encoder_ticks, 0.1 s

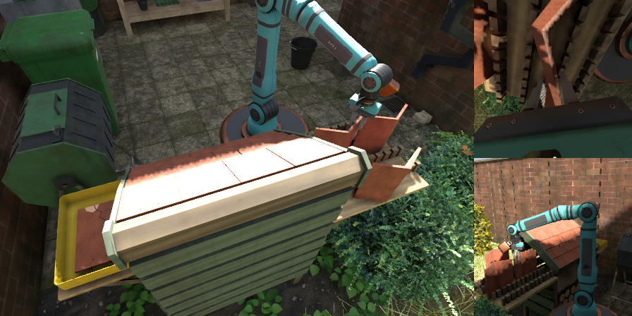R joints -72 -6 116 2 70 -98, 210 495 865, -3 0 -100, -17 -99 0, 28. Base. Camera 1204 502 1630, -57 -34 -75, -51 86 0
1224,1983,3366,2069,2848,929,28,0,0,2048

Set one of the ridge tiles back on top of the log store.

1223,1987,3380,2070,2829,929,24,0,0,2048
